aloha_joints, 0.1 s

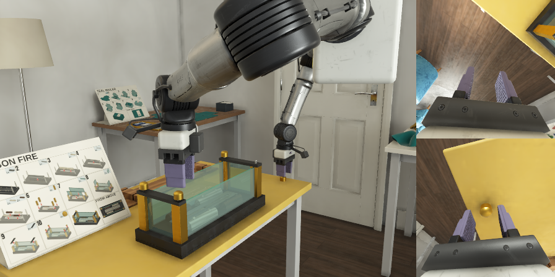R joints 27 75 -97 90 56 -24 60, 202 -535 841, 0 0 -100, 37 93 0, 46. L joints 64 78 -92 129 68 -73 54, 340 360 1109, 0 0 -100, -1 -100 0, 44. Torso joints 577. Base. Camera 74 1080 1369, 27 -94 -23, -96 -27 -3
[1.124, 1.364, -1.598, 2.256, 1.193, -1.272, 0.942, 0.47, 0.464, 1.306, -1.694, 1.563, 0.977, -0.419, 1.053, 0.49, 0.577, 0.000, 0.000, 0.000]

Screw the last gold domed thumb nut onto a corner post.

[1.123, 1.363, -1.598, 2.256, 1.193, -1.271, 0.943, 0.47, 0.443, 1.251, -1.699, 1.485, 0.992, -0.386, 1.037, 0.07, 0.577, 0.000, 0.000, 0.000]
